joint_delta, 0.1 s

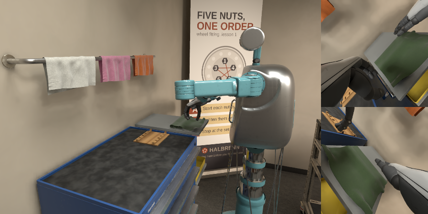R joints 62 50 -79 141 25 -84 72, 385 -133 1016, 10 1 -99, 96 25 10, 30, tips 57 103 75, 27 143 97, 4 154 101. L joints 92 35 -99 140 45 -92 102, 364 91 1053, 0 0 -100, -100 8 0, 42, tips 15 -18 124, 21 -76 126, 4 -75 126. Torso joints 391. Base. Camera -27 1288 1439, 44 -86 -24, -89 -46 -1

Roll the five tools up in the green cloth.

R462446469487377458546499t500501500i500500500m500500500 L509555504504505537451501t500500500i500500500m500500500 B500500500
